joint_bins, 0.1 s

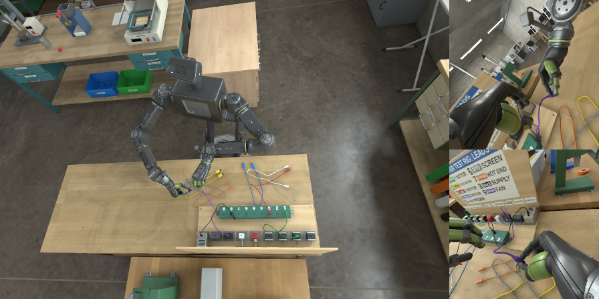R joints 69 24 -72 77 93 -47 44, 549 58 145, -38 69 -62, 92 32 -22, 0, tips 16 37 124, 16 57 125, 7 45 63, -11 43 56, -22 42 51. L joints 93 52 -97 128 32 -66 68, 509 139 212, 39 5 -92, -87 35 -35, 24, tips 15 -28 124, 24 -66 125, 6 -66 125, -10 -40 66, -21 -39 59. Torso joints 464. Base. Camera 818 578 1492, -38 -26 -89, -29 95 -15

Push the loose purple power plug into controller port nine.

122 124 133 119 140 124 114 0 128 128 128 128 128 128 128 128 128 128 128 128 128 128 128 126 116 124 122 123 121 126 63 128 128 128 128 128 128 128 128 128 128 128 128 128 128 128 128 128 128 128
